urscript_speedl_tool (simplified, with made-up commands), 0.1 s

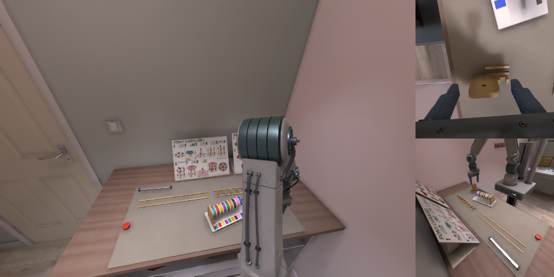R 316 614 414, 0 100 -1, -18 1 98, 78. Base. Camera 739, 0 50 87, 100 0 0

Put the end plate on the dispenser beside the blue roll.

speedl(in_tool([0.000, 0.000, 0.000, 0.00, 0.00, 0.00]), a=5)
rq_move(74)
set_base([0.000, 0.000, 0.00])
